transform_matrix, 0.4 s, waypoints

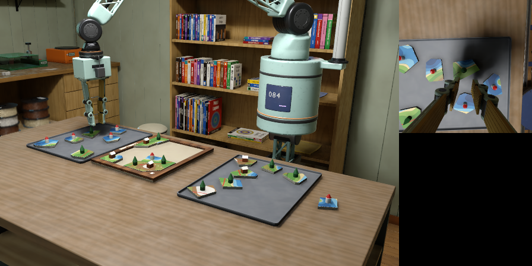R 772 -502 880, -1 2 -100, -99 17 2, 32. Camera 1838 663 1298, -81 -51 -29, -54 84 2
matrix: -0.169 -0.985 -0.013 0.772 -0.985 0.169 0.016 -0.502 -0.014 0.016 -1.000 0.880; gripper: 0.032

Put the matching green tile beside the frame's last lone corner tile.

matrix: -0.187 -0.982 0.000 0.775 -0.982 0.187 0.002 -0.533 -0.002 0.001 -1.000 0.875
